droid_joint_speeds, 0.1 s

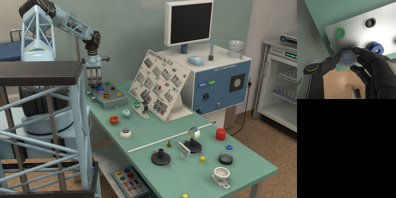R joints -18 66 -40 70 44 59 146, 897 -37 83, 1 0 -100, -99 -13 -1, 48, tips 0 -32 175, 30 26 177, 0 39 178, -30 23 176. Torso joints 618. Base. Camera -779 -287 790, 89 -4 -45, -5 -100 0

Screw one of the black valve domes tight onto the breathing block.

[-0.03, 0.02, -0.05, -0.02, 0.02, 0.02, 0.25, 0.79, 0.000, 0.000, 0.000, 0.000, 0.000, 0.000, 0.000, 0.000, 0.000, 0.000, 0.000, 0.000, 0.000, 0.000, 0.000, 0.00]
